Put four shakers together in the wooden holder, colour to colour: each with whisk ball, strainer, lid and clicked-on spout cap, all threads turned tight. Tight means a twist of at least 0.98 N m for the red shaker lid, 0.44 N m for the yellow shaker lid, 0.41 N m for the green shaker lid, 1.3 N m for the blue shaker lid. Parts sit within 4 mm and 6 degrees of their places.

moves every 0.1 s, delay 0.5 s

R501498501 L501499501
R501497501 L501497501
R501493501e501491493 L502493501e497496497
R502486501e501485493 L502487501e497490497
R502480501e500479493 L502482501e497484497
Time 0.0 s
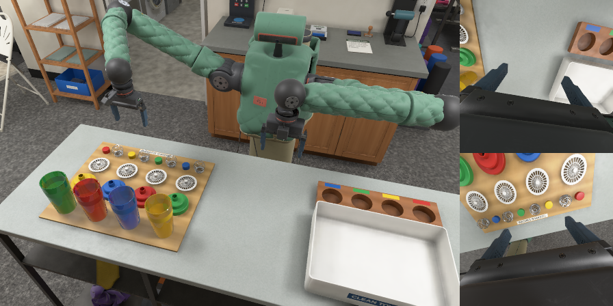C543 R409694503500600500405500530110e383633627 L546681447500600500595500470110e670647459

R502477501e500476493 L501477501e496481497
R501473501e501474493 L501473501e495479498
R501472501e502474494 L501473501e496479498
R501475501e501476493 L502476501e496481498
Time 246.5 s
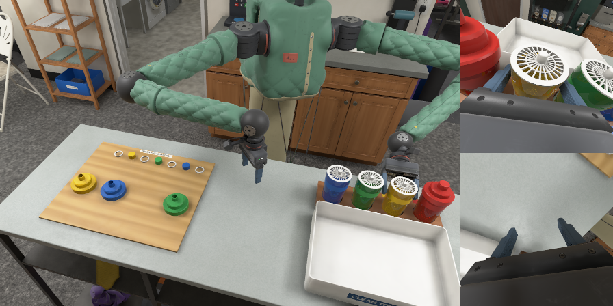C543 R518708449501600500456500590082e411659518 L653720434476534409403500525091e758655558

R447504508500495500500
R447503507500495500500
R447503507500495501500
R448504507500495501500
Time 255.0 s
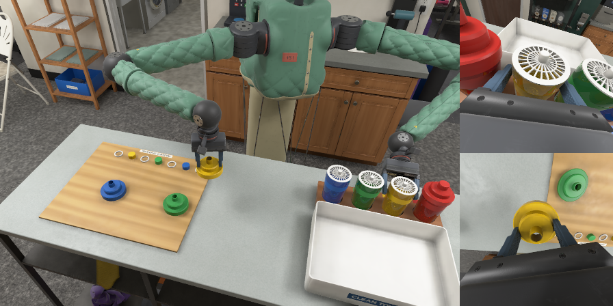C543 R493703453500600500400500492064e400655535 L654720434477534409403500525091e758656559

R552494496500492499500e536503459
R553494496500492500500e540503458
R552493496500492500500
R552494496500492500500
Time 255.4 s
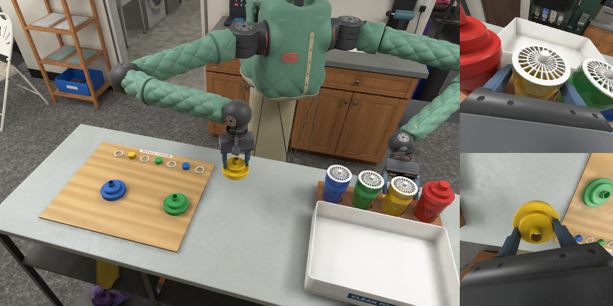C543 R516701451500600500402500479064e412657517 L654720434477534409403500525091e758656559

R552494496499491500500
R551494496499491500500
R551494496500492499500e546500469
R551494496500492499500e547498471
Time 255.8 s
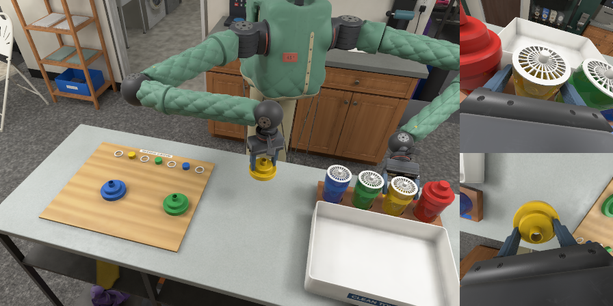C543 R539699448500600500406500467064e428657500 L654721434477534409403500525091e758656559

R551494496500492500500
R551494496500492500500
R552494495499492499500
R551494495499492499500
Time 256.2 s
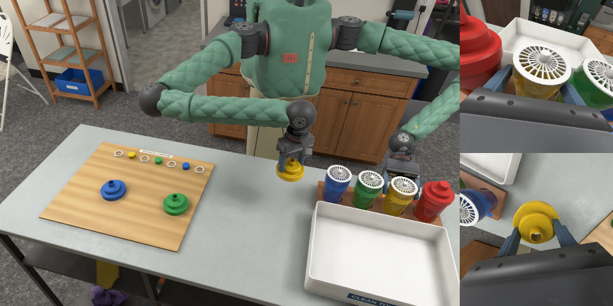C543 R562697445500600500411500455064e446657486 L654721434477534409403500525091e758656559

R551494496500492500500
R550494496500492500500
R551494496499491499500
R551494495499492499500
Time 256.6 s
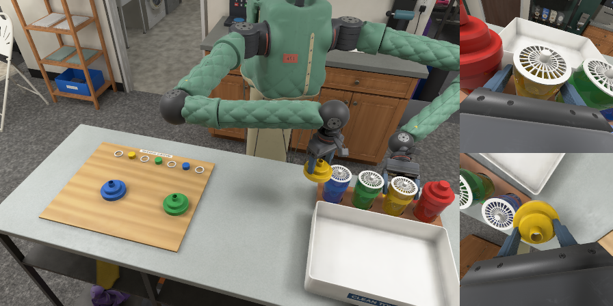C543 R585695443500600501417500444064e467656475 L654721434476534409403500525091e758656559

R550495495499492500500
R550495496499492500500
R550496496500492499500
R550498496500492499500
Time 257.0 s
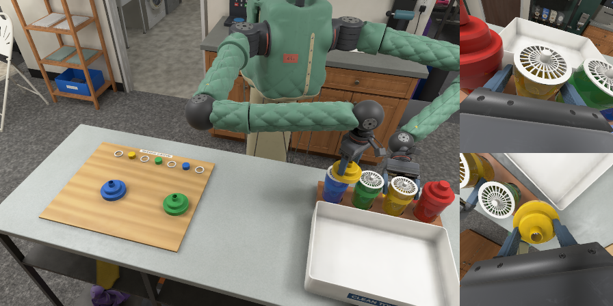C543 R608693440499600501425500434064e489654468 L654721434476534409403500525091e758656559

R548501496499492499500
R541504496
R532506497
R520508499
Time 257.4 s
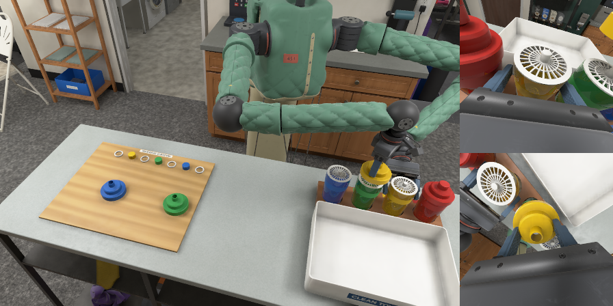C543 R632692438499600500433500425064e512653465 L654721434476534409403500525091e758656559

R510509500500500500500
R502506500
hold
hold
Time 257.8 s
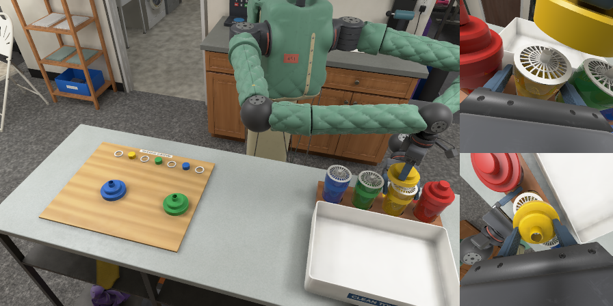C543 R652693435500600500440500420064e530652466 L654721434476534409403500525091e758656559

hold
hold
hold
L498498500
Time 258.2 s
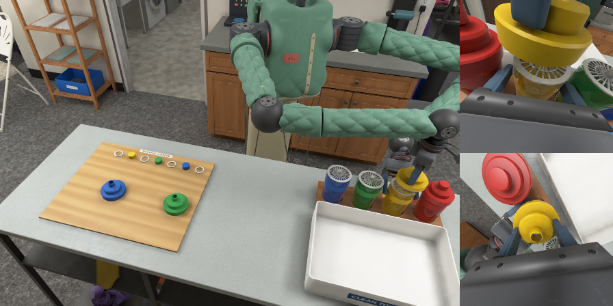C543 R656697435500600500440500420064e534654466 L654721434476534409403500525091e758655559

R497499502 L497498500
R496499502 L497498501
R497498501
hold
hold
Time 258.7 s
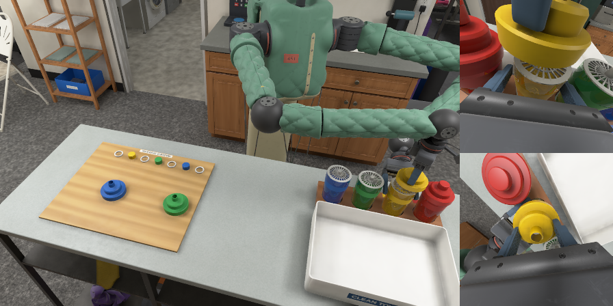C543 R657697435500600500440500420064e534654466 L654721434476534409403500525091e758656559

hold
hold
hold
R495499504
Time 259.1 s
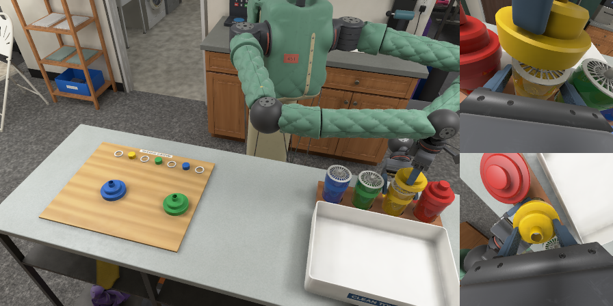C543 R656697435500600500440500420064e533654466 L654720434476534409403500525091e758656558

R492501507
R493506505
R497510502
R499512501
R500511501
R499508501
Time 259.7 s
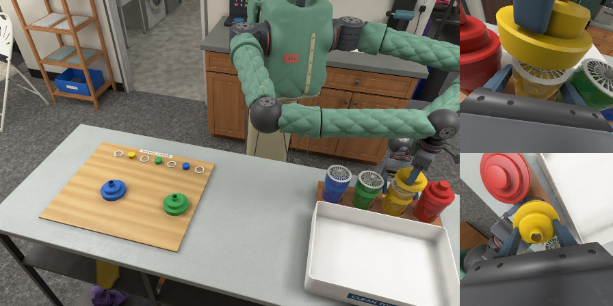C543 R655697436500600500440500420064e531654466 L654721434476534409403500525091e757656558

R499507501
R499505501
R499507502
R499507501
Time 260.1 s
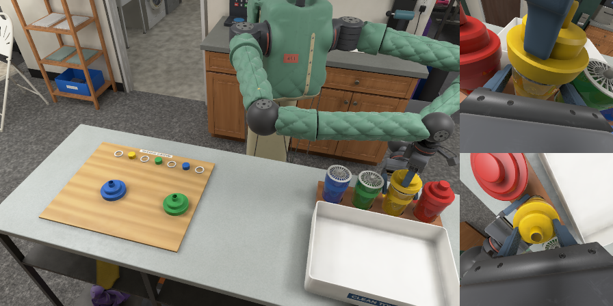C543 R654702436500600500440500420064e531657466 L654720434476534409403500525091e758656558

hold
hold
hold
hold
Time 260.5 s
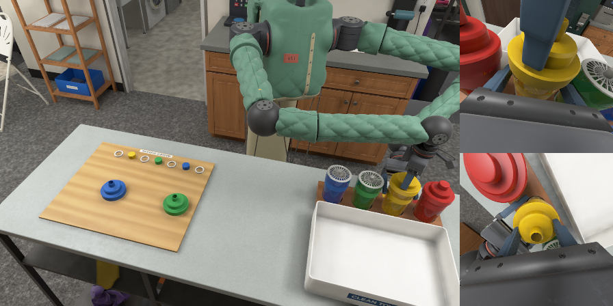C543 R654704436499600499440498420064e531657466 L654720434476534409403500525091e757656558

R500499502
R499493502
R497492500
hold
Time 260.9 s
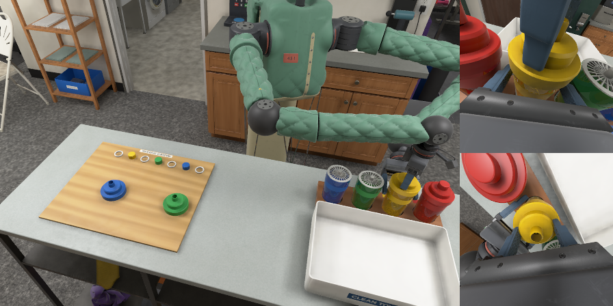C543 R654704436498600498440497420064e532657466 L654721434476534409403500525091e757656558

R497498502
R498501502
R499504501
R499505501
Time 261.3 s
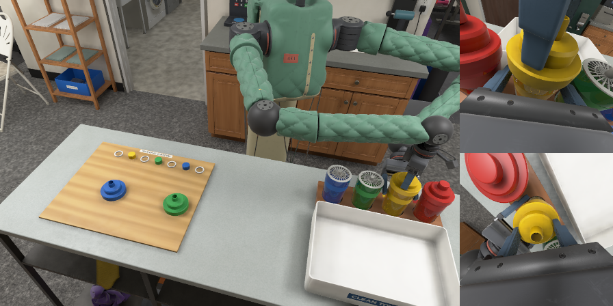C543 R654703436500600500440500420064e531657466 L654721433476534409403500525091e757656558

R498507501
R498509501
R498508500
hold
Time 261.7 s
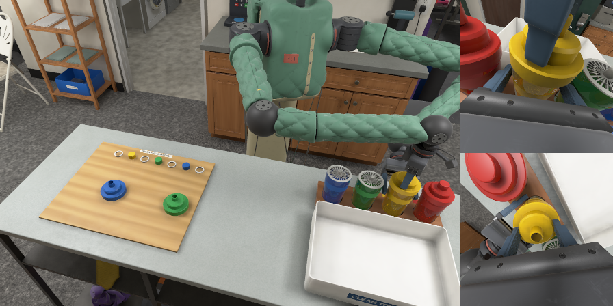C543 R654703436500600500440500420064e530657466 L654720434476534409403500525091e758656558

hold
hold
hold
hold
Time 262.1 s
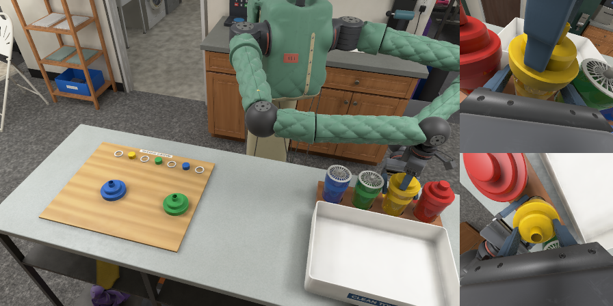C543 R653706436500600501440500420065e530659466 L654721434476534409403500525091e757656558

hold
R499499501499500500513
hold
hold
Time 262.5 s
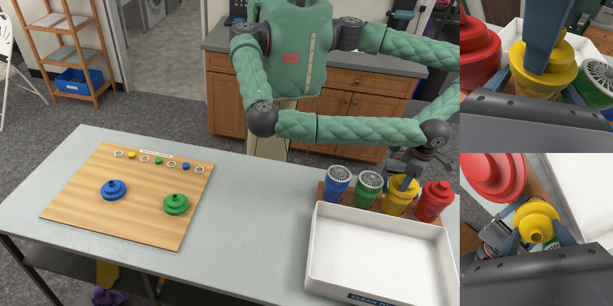C543 R654706436500600501440500420064e530659466 L654720434476534409403500525091e757656558

hold
hold
R499498501500500500460
R499498501500500500460
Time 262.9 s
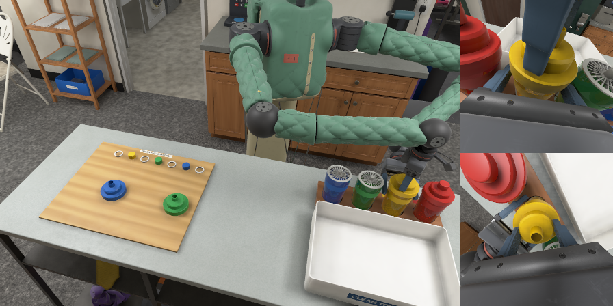C543 R654706436500600500440500420077e530659466 L654720434476534409403500525091e757656558

R499498501500500500460
R499498501500500499460
R499499501500500499490
R498499501500500500490
R499501501500500500490
R499505501
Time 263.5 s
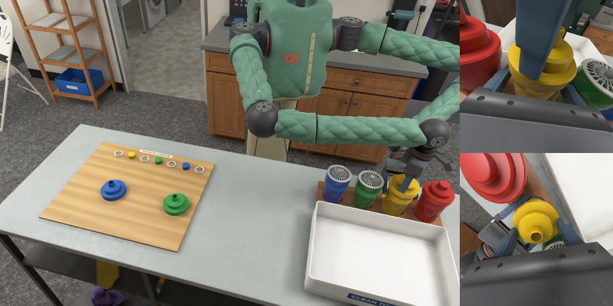C543 R654706436500600500440500420065e530658466 L654720434476534409403500525091e758656558

R499508501500512500500
R498508501500533500500
R498508501500548500500
R498508500500552500500
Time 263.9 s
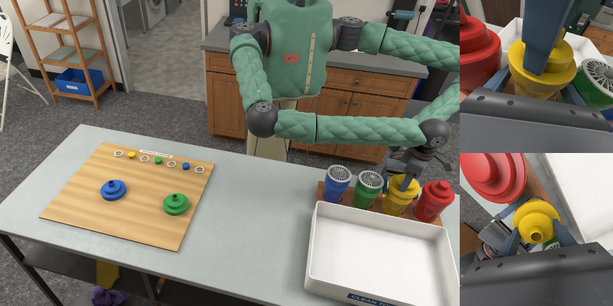C543 R654706436500600500440500420064e530658466 L654720434476534409403500525091e758656558

R498508500500553500500
R498508501500553500500
R498508501499554500500
R498508501499553500500
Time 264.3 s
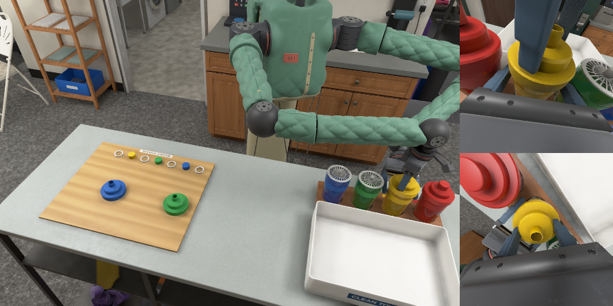C543 R654706436500600500418500443064e531659466 L654720434476534409403500525091e757656558

R498508500500554500500
R498508500500552500500e507515502
R498508501499553500500e507515502
R497508501499553500500e505514502
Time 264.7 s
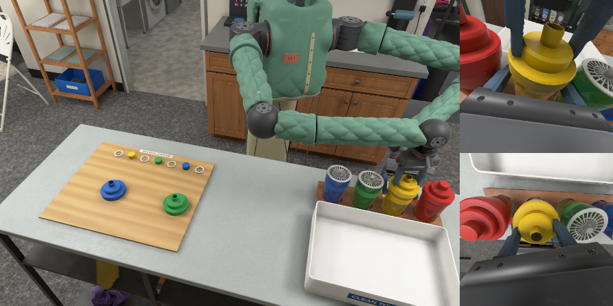C543 R654706436500600500401500517064e531661466 L654720434476534409403500525091e757656558

R497508501500553500500
R497508501500553500500
R498508501500553500500
R498508501500553500500
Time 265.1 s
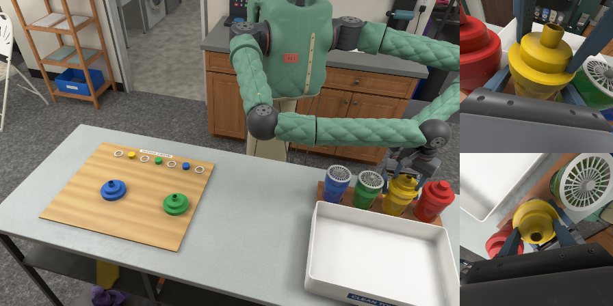C543 R654707436500600500443500582064e531664466 L654720434476534409403500525091e757656558

R498508501500554500500
R498508501500553500500
R498508501500553500500e508517503
R498508502500554500500e508517503
